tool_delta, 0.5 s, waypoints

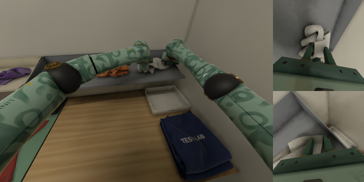R 239 283 644, 19 72 67, 94 7 -34, 32. L 67 245 564, 24 58 78, 0 -81 59, 36. Base. Head 0 40. Camera 640, 0 64 77, 100 0 0

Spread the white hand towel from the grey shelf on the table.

R497500502499498500492 L500500501500500500492 B500500500
